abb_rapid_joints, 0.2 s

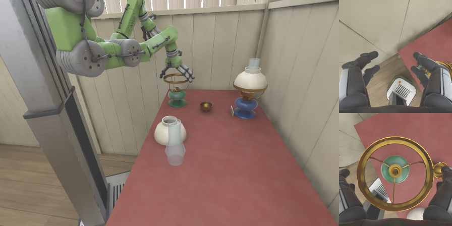R joints -42 -1 75 29 147 104 -124, 483 169 963, 20 18 -96, 68 -73 0, 126, tips 18 -98 129, 18 98 131, -18 99 131, -18 -100 130. L joints 33 -34 89 87 64 -152 153, 418 412 1149, 40 25 -88, 53 -85 0, 76, tips 18 46 147, 18 -46 146, -18 -46 146, -18 46 146. Torso joints 765. Base. Camera 195 -754 1277, 21 85 -49, 96 -27 -5
T_ROB_R: MoveAbsJ [-42.4,-1.2,74.7,28.8,147.1,104.4,-123.7], vmax, fine, tool0;
T_ROB_R: g_MoveTo 126.1;
T_ROB_R: Set_thumb [18.4,-97.9,129.1];
T_ROB_R: Set_index [18.4,98.3,131.2];
T_ROB_R: Set_middle [-18.4,99.3,131.0];
T_ROB_R: Set_ring [-18.4,-100.2,130.2];
T_ROB_L: MoveAbsJ [32.5,-33.9,89.1,87.4,63.6,-151.8,153.1], vmax, fine, tool0;
T_ROB_L: g_MoveTo 75.7;
T_ROB_L: Set_thumb [18.4,46.0,146.9];
T_ROB_L: Set_index [18.4,-45.7,146.4];
T_ROB_L: Set_middle [-18.4,-45.7,146.4];
T_ROB_L: Set_ring [-18.4,45.7,146.4];
Set_torso [765.2];
Set_base [0.0,0.0,0.0];

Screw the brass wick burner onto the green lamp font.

T_ROB_R: Set_thumb [18.4,-99.0,128.1];
T_ROB_R: Set_index [18.4,100.3,129.6];
T_ROB_R: Set_middle [-18.4,100.1,130.2];
T_ROB_R: Set_ring [-18.4,-100.5,129.7];
T_ROB_L: MoveAbsJ [31.8,-33.6,89.0,87.2,63.0,-151.6,153.4], vmax, fine, tool0;
T_ROB_L: g_MoveTo 75.9;
T_ROB_L: Set_index [18.4,-46.0,146.4];
T_ROB_L: Set_middle [-18.4,-46.0,146.4];
T_ROB_L: Set_ring [-18.4,46.0,146.4];
Set_base [-0.1,0.0,0.0];
